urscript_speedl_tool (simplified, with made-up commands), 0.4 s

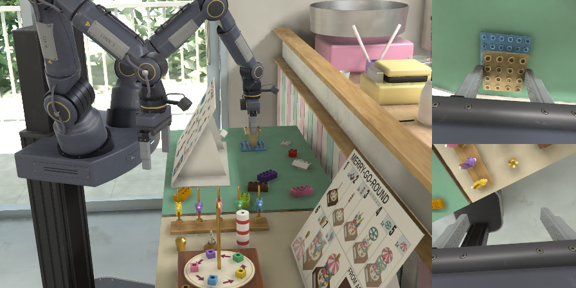R -161 504 1305, 0 100 0, -31 0 -95, 110. L 123 670 2003, 1 100 1, 4 1 -100, 63. Base. Camera 747, -1 34 94, 100 2 0

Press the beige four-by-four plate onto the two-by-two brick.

right: speedl(in_tool([0.001, -0.001, 0.000, 0.00, 0.00, 0.00]), a=5)
right: rq_move(0)
left: speedl(in_tool([0.001, -0.001, -0.003, 0.00, 0.00, 0.00]), a=5)
left: rq_move(86)
set_base([0.000, 0.000, 0.000])
